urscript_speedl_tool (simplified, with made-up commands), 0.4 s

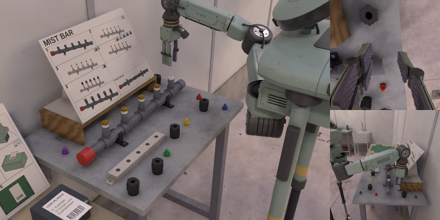R 26 671 1487, 0 100 0, 67 0 74, 38. Base. Camera 798, 0 53 85, 100 0 0

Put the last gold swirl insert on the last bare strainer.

speedl(in_tool([0.199, -0.054, 0.109, -0.01, 0.00, 0.39]), a=5)
rq_move(174)
set_base([0.000, 0.000, 0.000])
